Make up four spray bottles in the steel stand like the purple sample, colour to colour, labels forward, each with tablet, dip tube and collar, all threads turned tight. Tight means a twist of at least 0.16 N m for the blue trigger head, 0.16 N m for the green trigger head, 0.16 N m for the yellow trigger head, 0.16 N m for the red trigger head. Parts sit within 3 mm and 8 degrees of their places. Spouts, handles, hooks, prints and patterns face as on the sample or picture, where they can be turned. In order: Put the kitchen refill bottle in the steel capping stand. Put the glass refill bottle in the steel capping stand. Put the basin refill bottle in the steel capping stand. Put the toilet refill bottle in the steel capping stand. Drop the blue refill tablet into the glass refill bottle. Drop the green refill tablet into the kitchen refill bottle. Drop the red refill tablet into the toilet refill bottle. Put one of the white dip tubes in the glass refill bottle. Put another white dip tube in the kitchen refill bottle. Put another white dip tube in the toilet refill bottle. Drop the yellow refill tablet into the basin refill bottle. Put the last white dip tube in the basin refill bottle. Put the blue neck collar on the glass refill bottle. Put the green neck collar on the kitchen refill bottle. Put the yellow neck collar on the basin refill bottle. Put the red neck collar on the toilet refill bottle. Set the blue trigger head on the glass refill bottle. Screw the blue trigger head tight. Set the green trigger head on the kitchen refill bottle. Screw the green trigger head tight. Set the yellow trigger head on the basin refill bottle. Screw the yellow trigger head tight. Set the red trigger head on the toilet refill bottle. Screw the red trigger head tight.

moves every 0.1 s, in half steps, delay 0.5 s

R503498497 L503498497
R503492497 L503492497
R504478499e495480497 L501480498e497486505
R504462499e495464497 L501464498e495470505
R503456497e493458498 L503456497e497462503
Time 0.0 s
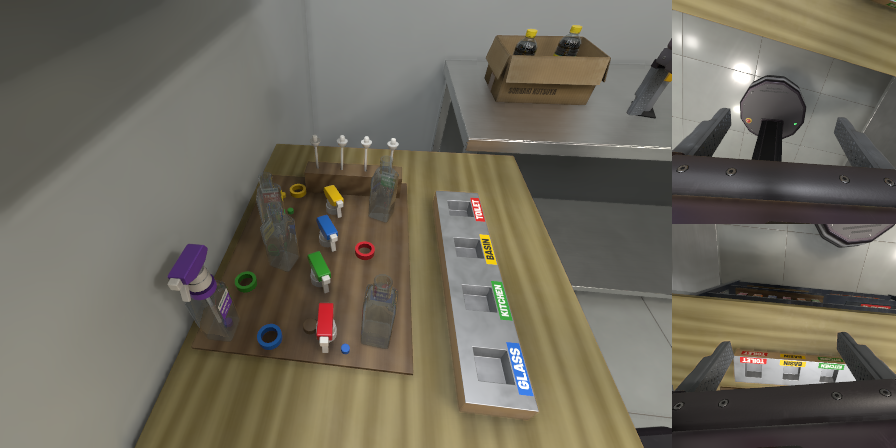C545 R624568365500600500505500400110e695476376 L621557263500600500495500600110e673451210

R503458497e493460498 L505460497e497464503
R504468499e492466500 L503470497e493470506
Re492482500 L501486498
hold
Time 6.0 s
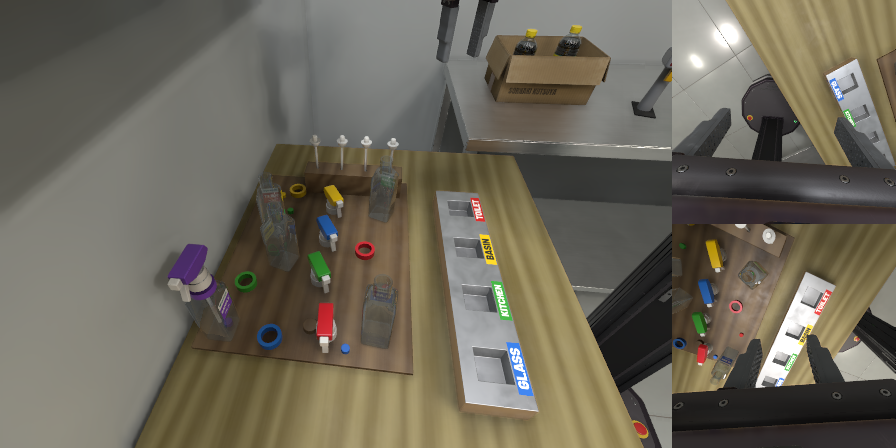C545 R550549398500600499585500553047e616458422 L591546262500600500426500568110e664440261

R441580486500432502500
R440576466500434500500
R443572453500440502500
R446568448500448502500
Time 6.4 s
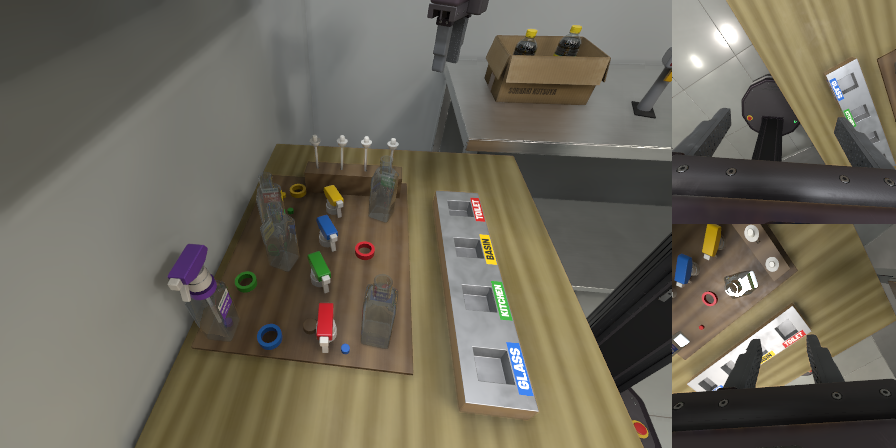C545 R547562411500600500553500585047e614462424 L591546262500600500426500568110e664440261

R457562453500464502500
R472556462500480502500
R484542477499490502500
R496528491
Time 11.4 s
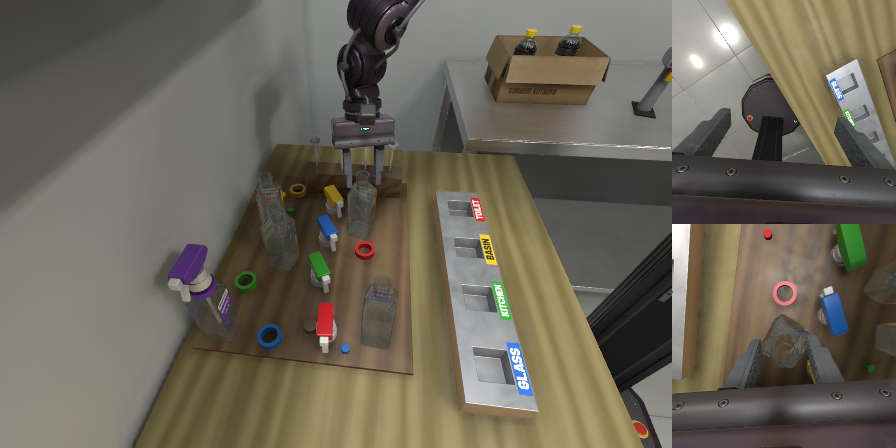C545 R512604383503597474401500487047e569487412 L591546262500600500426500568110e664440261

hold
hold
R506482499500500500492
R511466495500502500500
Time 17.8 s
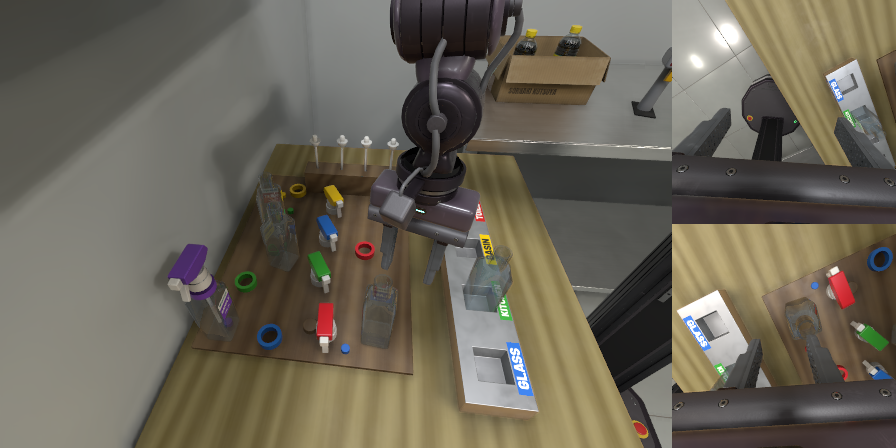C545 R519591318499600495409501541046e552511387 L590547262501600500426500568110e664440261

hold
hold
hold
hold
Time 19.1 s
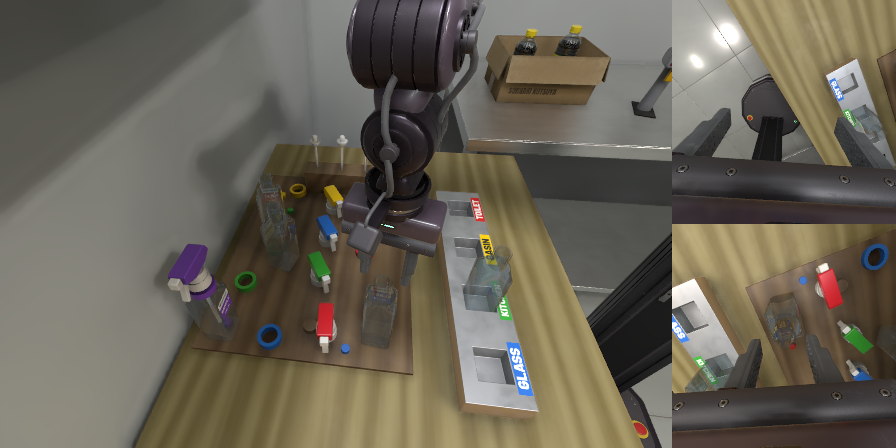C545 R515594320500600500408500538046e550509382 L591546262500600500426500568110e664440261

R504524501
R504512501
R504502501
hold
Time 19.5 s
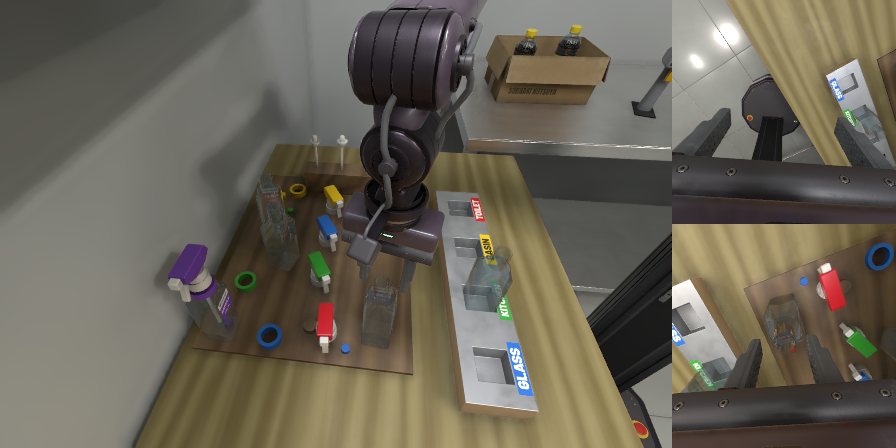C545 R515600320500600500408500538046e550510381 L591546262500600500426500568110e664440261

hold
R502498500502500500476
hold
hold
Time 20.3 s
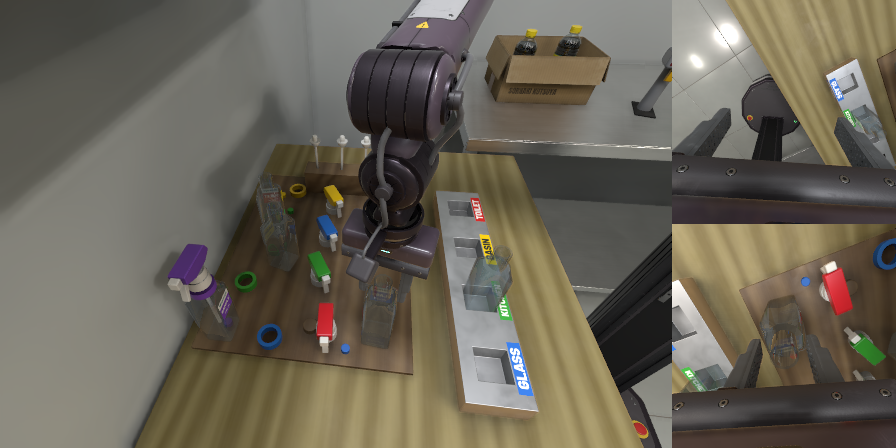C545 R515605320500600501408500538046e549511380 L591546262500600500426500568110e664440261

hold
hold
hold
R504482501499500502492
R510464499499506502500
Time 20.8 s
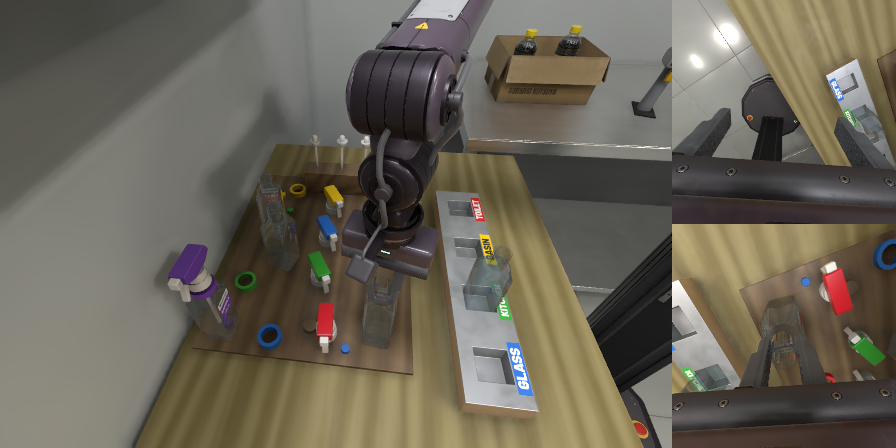C545 R515605320500600501408500538026e550511380 L591546262500600500426500568110e664440261

R527448493500526500500
R547444482500546500500e498482500
R562458468500562500500e493472487
R569476456500574498500e489472472
R568490444501578498500e486480454
R563500441502576500500e486484446
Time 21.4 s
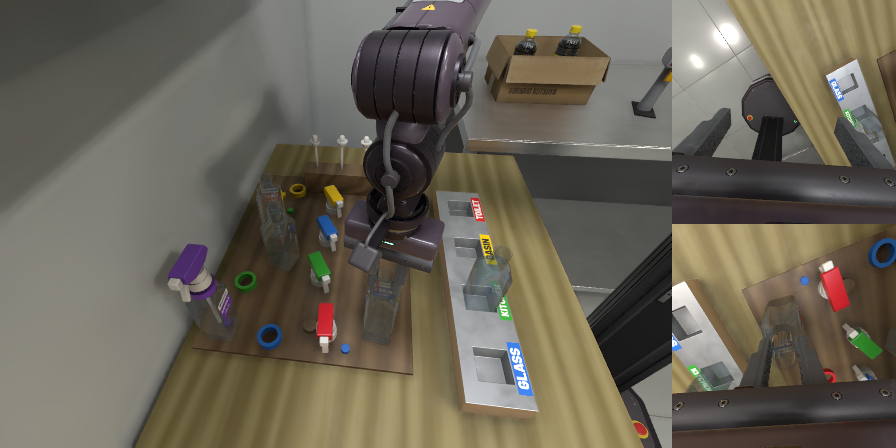C545 R518598319500600500411500546026e550509382 L590546262500600500426500568110e664440261

R567500446500576500500e487482448
R574494457500578500500e495484462
R580486480500576500500e496482476 Le489500499
R582484500500570500500e499476490 Le491506498
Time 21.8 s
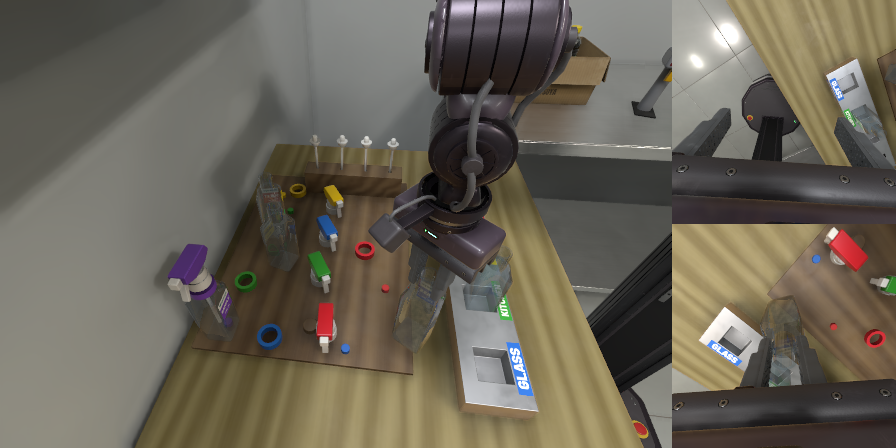C545 R531592310500600500447500585025e548503378 L591546262500600500426500568110e664440261

R571492511500550500500e500486498
R552504512500528500500e500498498
R529516507500512500500
R511522501
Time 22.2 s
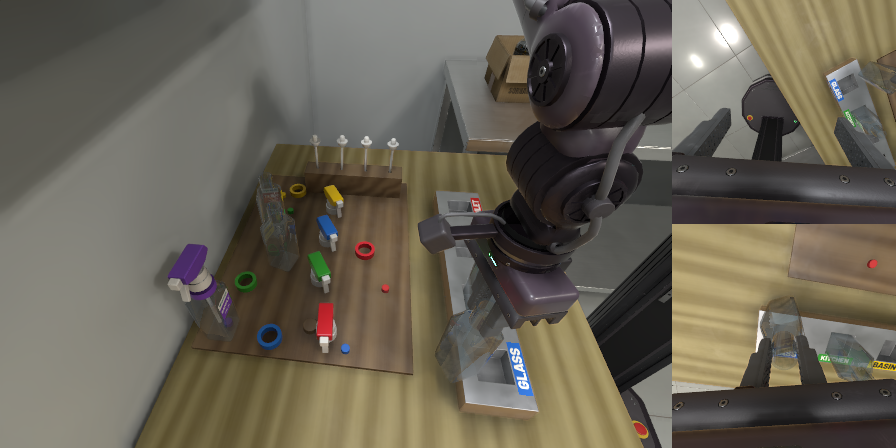C545 R547591300500600500503500600025e547499370 L590546262500600500426500568110e664439261

R502516500
hold
hold
hold
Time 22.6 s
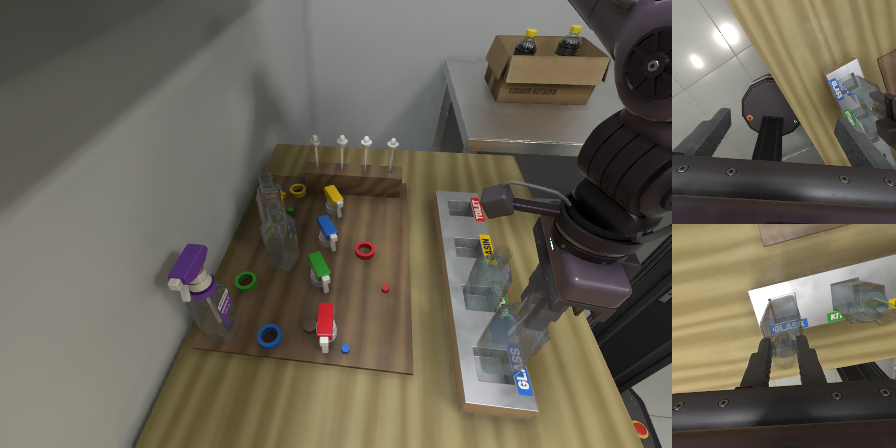C545 R558592302500600500528500596025e547498370 L591546262500600500426500568110e664440261

R504498499
R501502498500502500500
R502508500
R504512499
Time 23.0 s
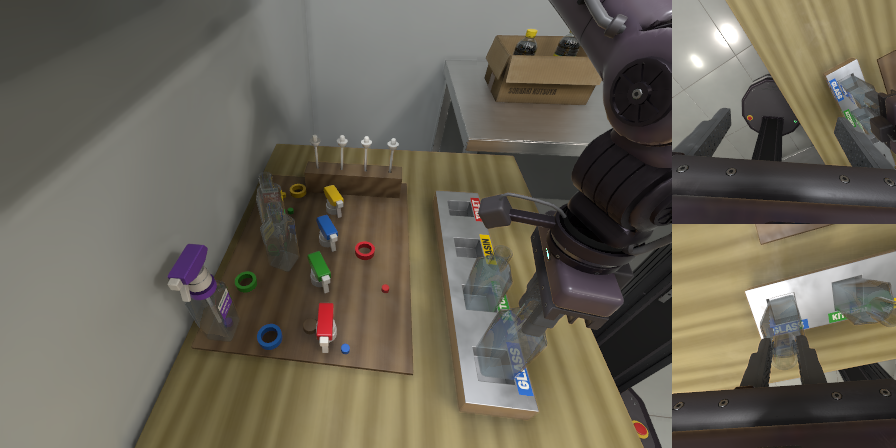C545 R558594302500600500528500596025e547499369 L590546262501600500426500568110e664440261

R504518499
R502522501
R502524501
R504524501
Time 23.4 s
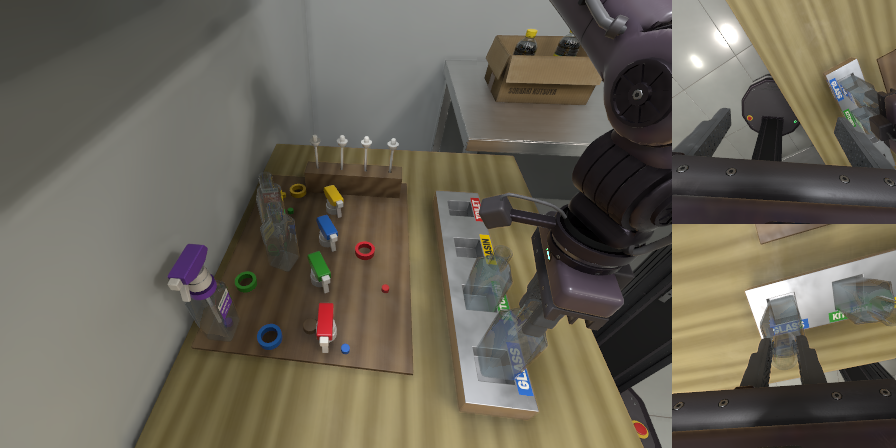C545 R558595302500600500529500596025e546499369 L591546262500600500426500568110e664440261

R504518501
R502510500
hold
hold
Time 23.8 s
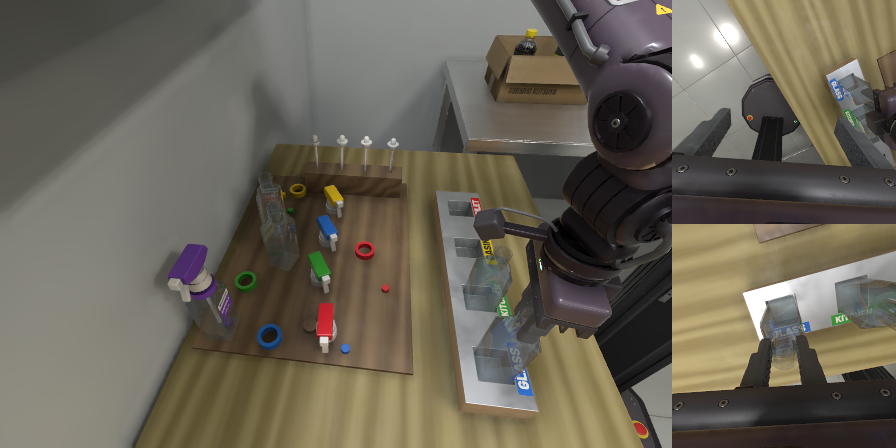C545 R558600302500600500529500596025e546501368 L591546262500600500426500568110e664440261

hold
R504498501500500500517
hold
hold
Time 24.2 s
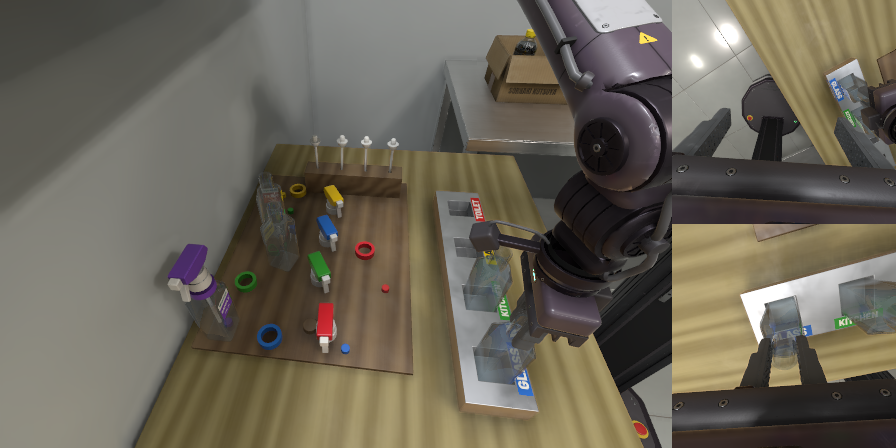C545 R558604302500600500529500596025e546502367 L591546262500600500426500568110e664440261

hold
hold
hold
hold
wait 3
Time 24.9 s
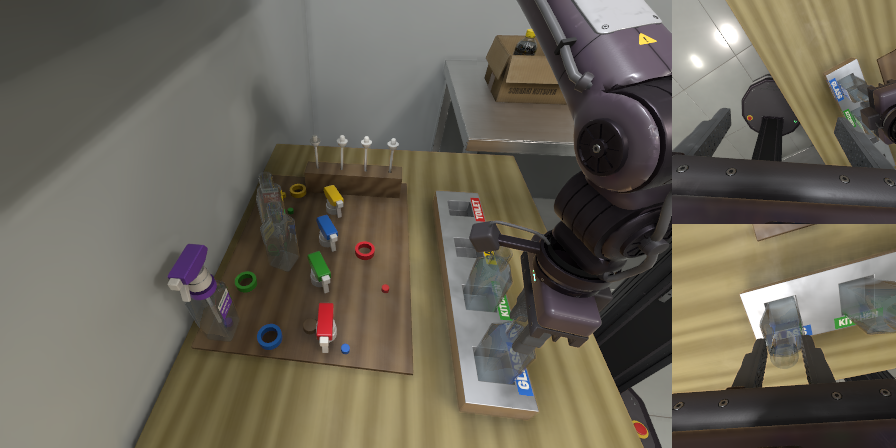C545 R558604302500600500529500596042e546502367 L591546262500600500426500568110e664440261

hold
hold
R502498501
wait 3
R502482500500500500504
R500466500
R491460504
R475460508500500502500
R447466518501504506500
R418474527503506512500
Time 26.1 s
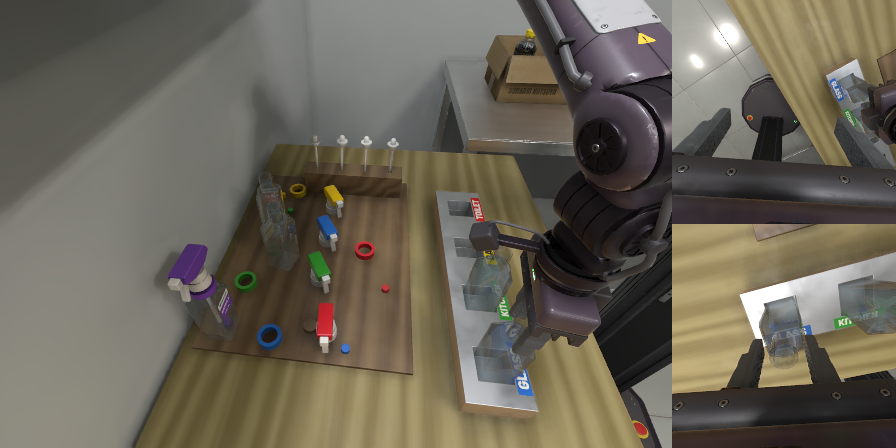C545 R558602302501600500529500596042e546502368 L591546262500600500426500568110e664440261

R404480537506508515500e504484517
R401484541506512517500
R404486545507512519500
R409488548507512521500
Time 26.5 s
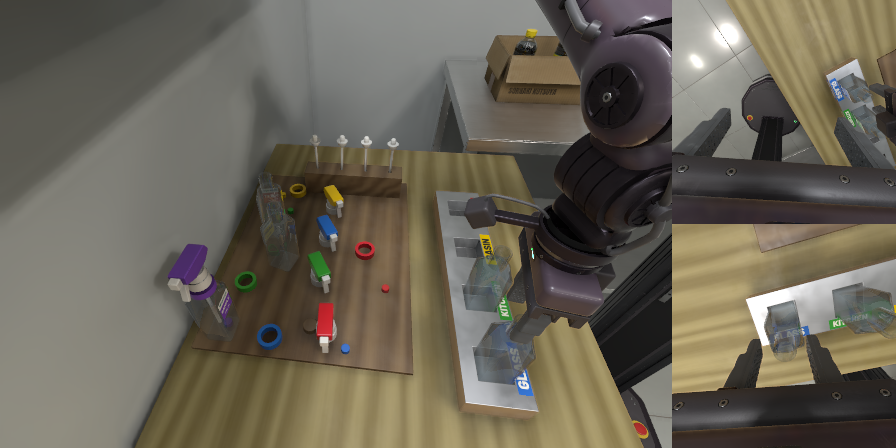C545 R551594304498600500530500595046e547499372 L591546262500600500426500568110e664440261

R410490552509512520500
R411490555509512518500
R412492559509512518500e501496506
R412494561509512520500e501496504
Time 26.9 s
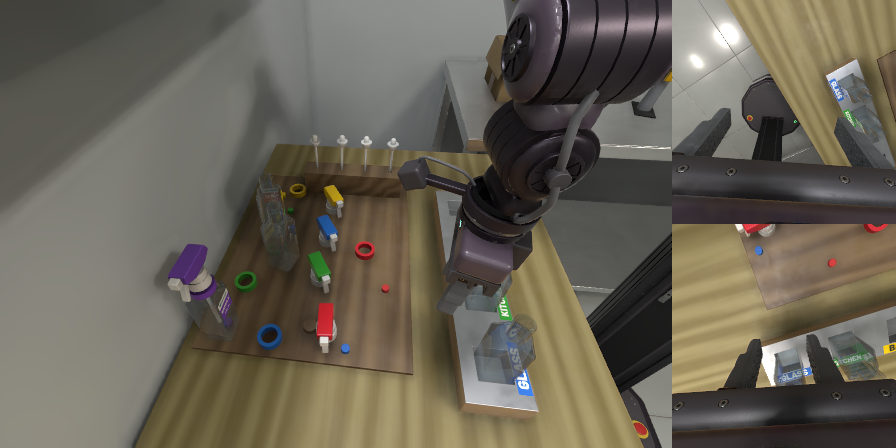C545 R529591313487599506537500593046e548497377 L590546262500600500426500568110e664440261

R415492565509512520500e501498504
R421494570511512518500
R423494571511512518500
R426498574511512518500
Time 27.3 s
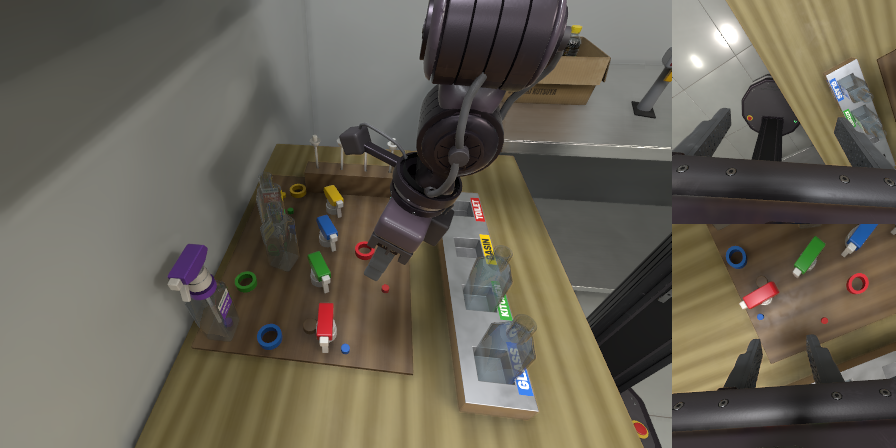C545 R508589326474596514546500589046e549497381 L591546262500600500426500568110e664440261

R426500576511510518500
R431502577510510516500
R443506570507508511500
R457512558504504507500
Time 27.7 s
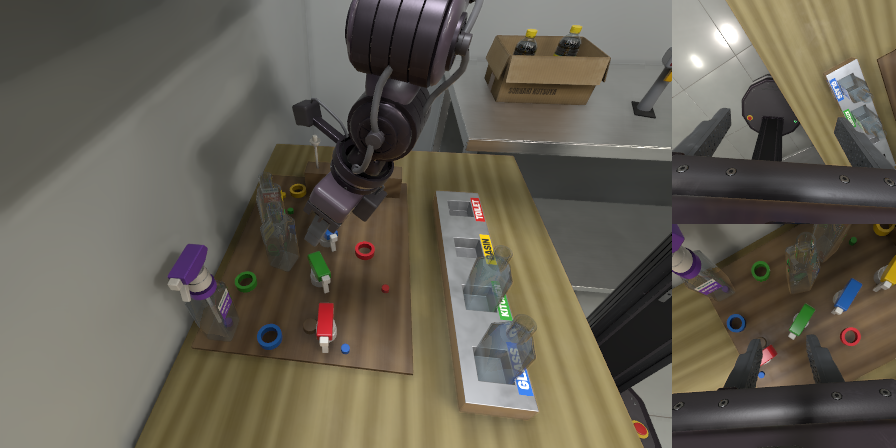C545 R489588341463590524554500584046e549497383 L591546262500600500426500568110e664440261

R476518537
R492520517
R501512504
hold
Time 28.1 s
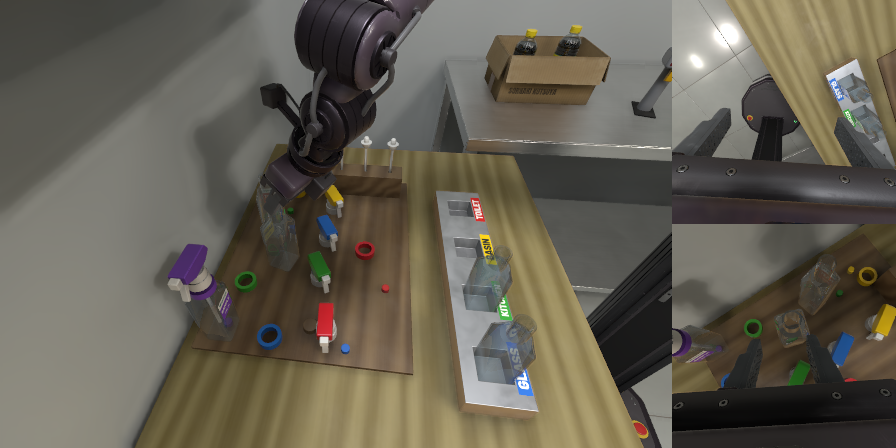C545 R473590358456583534561500580046e550499384 L591546262500600500426500568110e664440261

hold
hold
hold
hold
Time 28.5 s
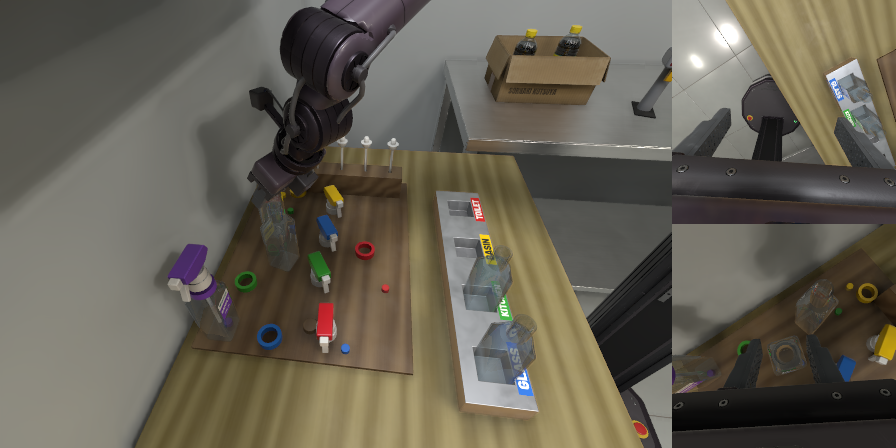C545 R469594363455582535561500579046e550500383 L591546262500600500426500568110e664440261

R504510499
R506522499e494504475
R506530499
R504532499500500502500
R504532501
R504524499
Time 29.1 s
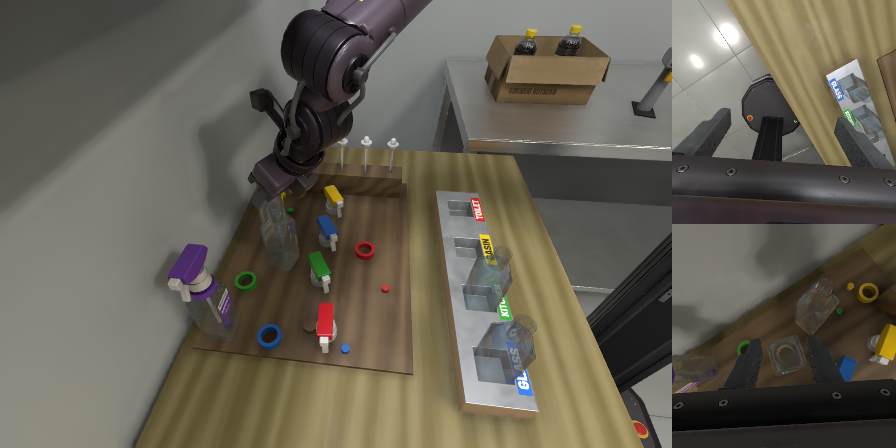C545 R469594363455582534561500579046e550501383 L591546262500600500426500568110e664440261

R504510501
R504500501
hold
hold
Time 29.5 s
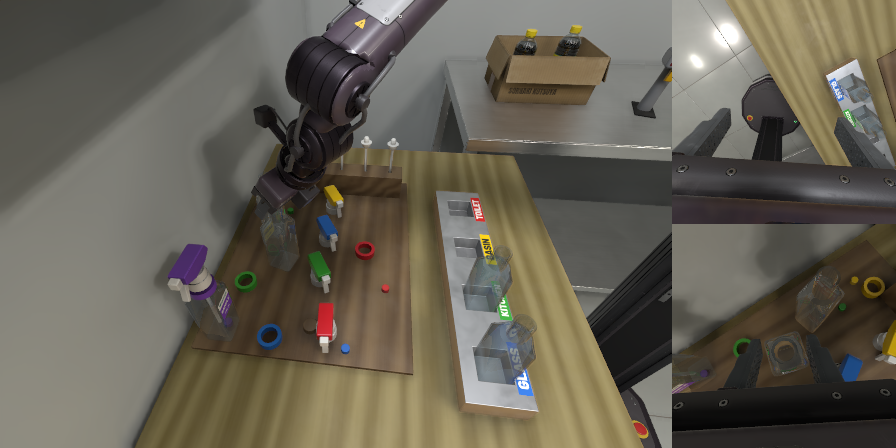C545 R469602363455582535561500579046e548503379 L591546262500600500426500568110e664440260

hold
hold
R504496499
hold
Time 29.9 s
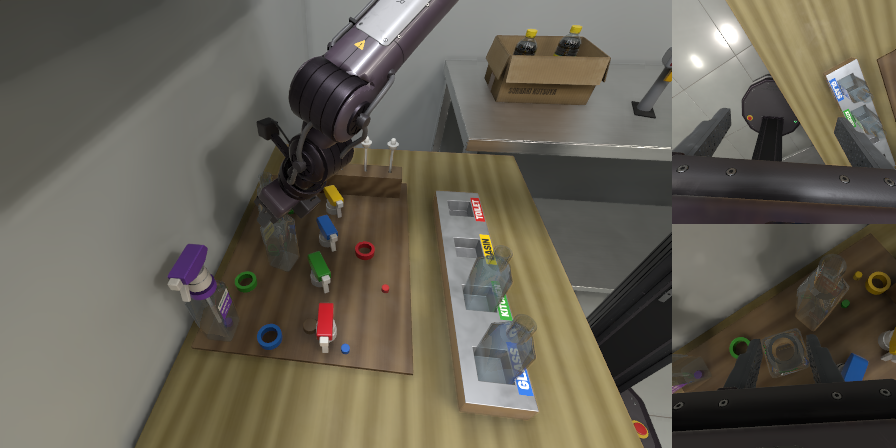C545 R469604363454582535561500579046e548504378 L591546262500600500426500568110e664440261

hold
hold
R502496501500500500476
hold
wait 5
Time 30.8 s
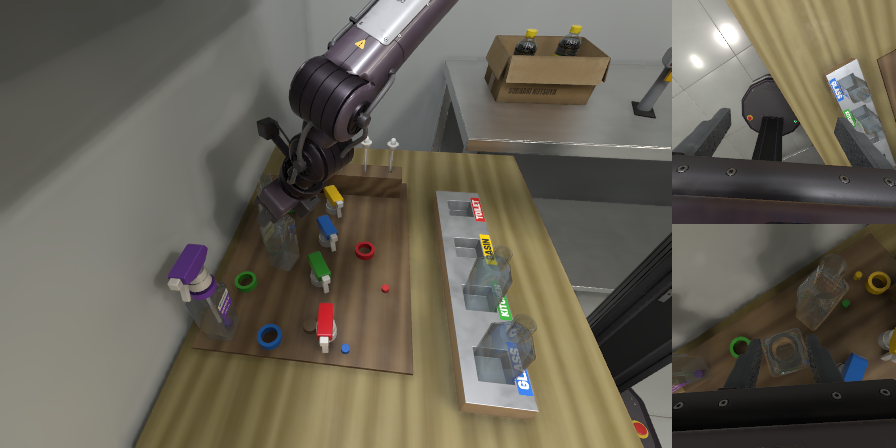C545 R469604363455582535561500579046e548504378 L591546262500600500426500568110e664440261

hold
R504480499500500500492
R504460491500502498500
R502446467494512491500
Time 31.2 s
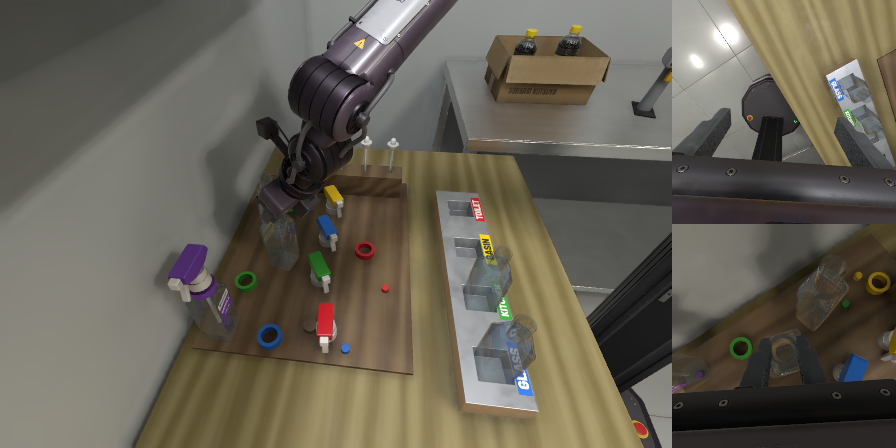C545 R469604363455582535561500579026e548504378 L591546262500600500426500568110e664440261

R504442441485524481500
R513454422472540472500
R528472417463554468500
R545486425455556468500e498508418
R557494440448554474500
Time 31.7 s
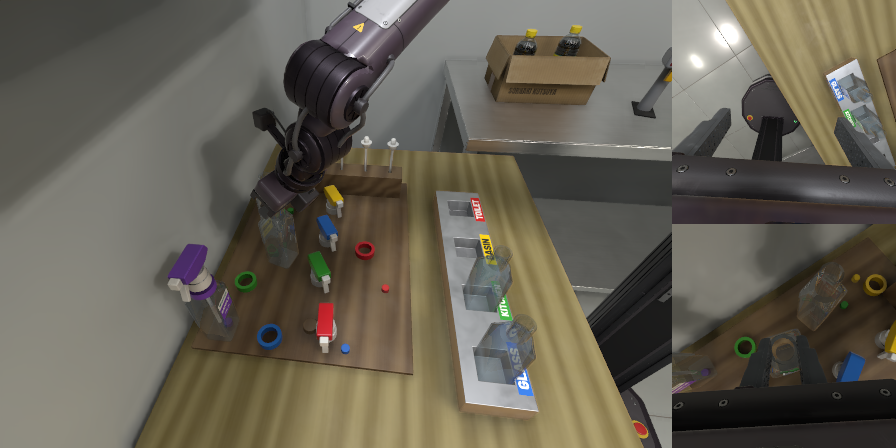C545 R469597359458584534564500577025e548501377 L591546262500600500426500568110e664440260

R565498457445556479500
R573506471444554481500
R572506482446550491500
R567504487454546497500
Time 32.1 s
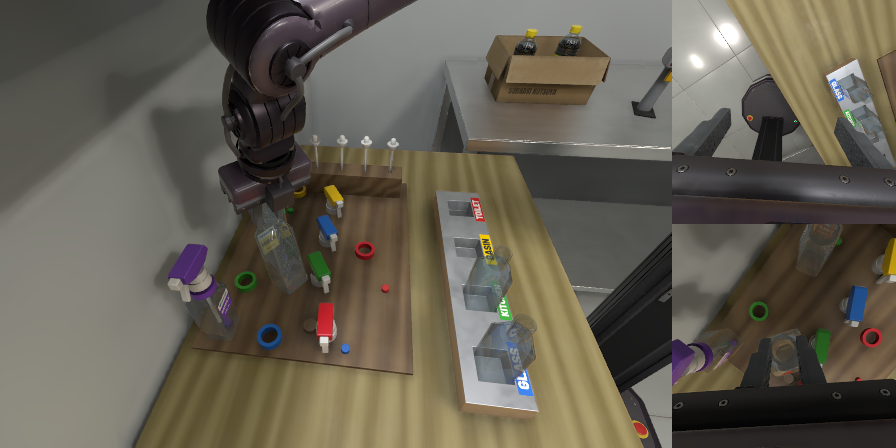C545 R474591341490598519587500549025e546502359 L590547261500600500426500568110e664440261

R567504487459546500500
R574506490462550505500
R580504496467554508500
R592504504477560506500
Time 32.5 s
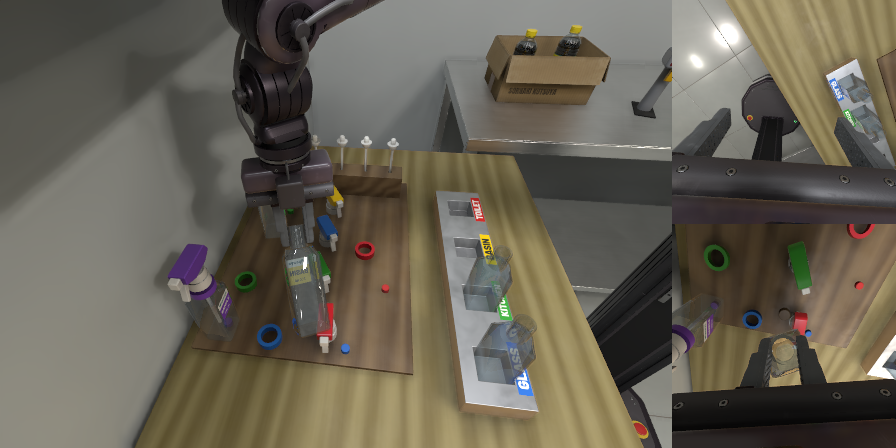C545 R488592333502598479600500509025e550504384 L591546263500600500426500568110e664440261

R602504511490568502500
R605502517507572494500
R602502522518570481500
R593502524525564469500
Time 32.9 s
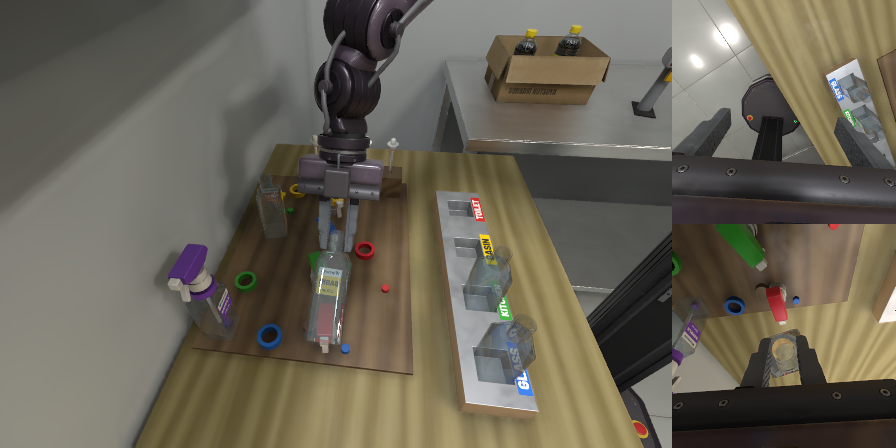C545 R503594331486588455596501471025e564501409 L591546262500600500426500568110e664440260

R583500528529560460500
R576494532529558451500
R575490535525556444500
R573488537518556442500
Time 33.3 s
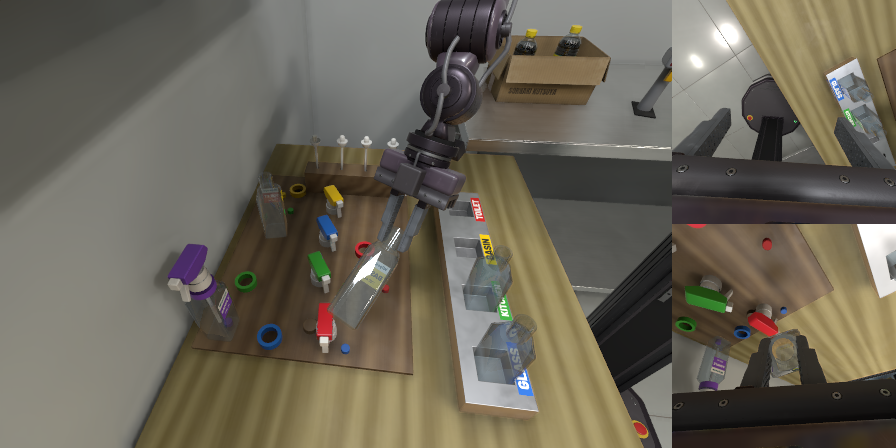C545 R525595335469590470567499426025e572496417 L591546262500600500426500568110e664440261

R574486539512556439500
R575480543503556439500
R574476549496556443500
R569472555492548452500
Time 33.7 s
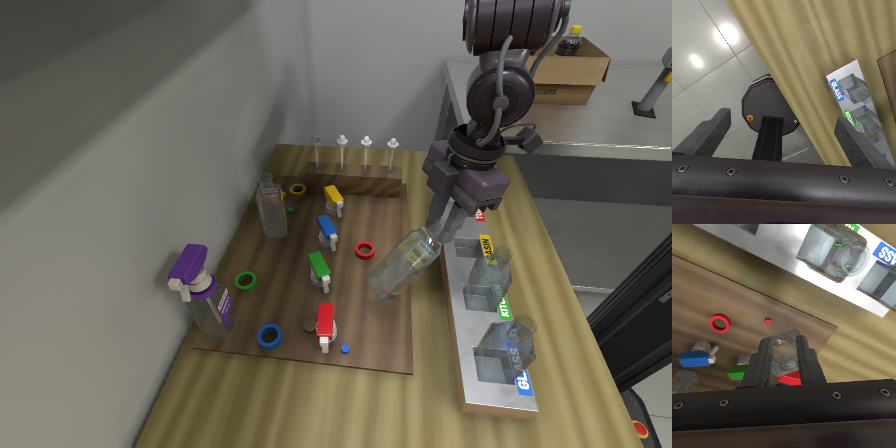C545 R542594341497600498528499404025e564500409 L590547262501600500426500568110e664440261

R564470556493538463500
R544490545494524477500e536492528
R524514529497510488500e511500512
R509526512e493504498
